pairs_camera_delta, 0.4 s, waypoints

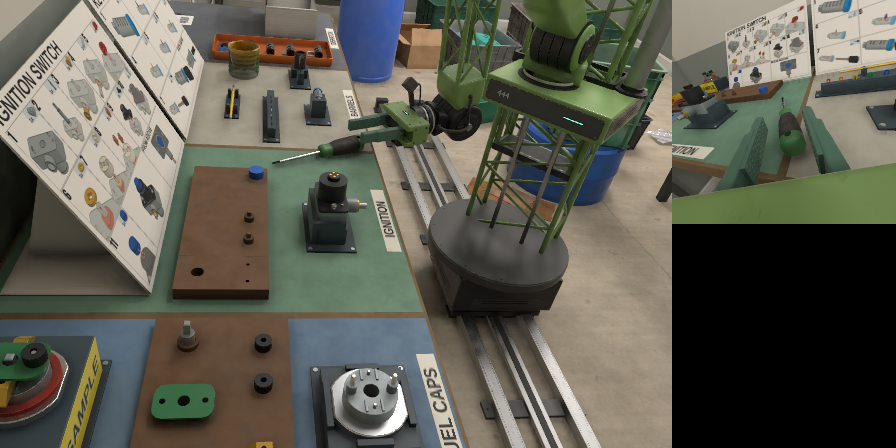R 40 -186 1123, -91 21 -36, -41 -58 70, 46. Base. Camera 559, 11 -80 -59

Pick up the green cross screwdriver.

position x=-10 y=+25 z=+16 rotation rx=+0.1 ry=-0.4 rz=-0.3
